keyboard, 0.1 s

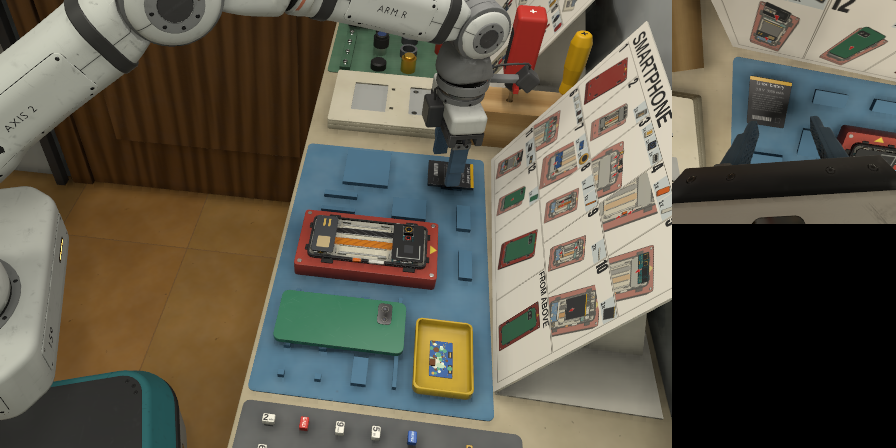R 176 625 725, -1 100 0, 13 0 -99, 62. Base. Camera 681, 1 72 69, 100 -2 0

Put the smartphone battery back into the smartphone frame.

> d4 f8 w6 e4
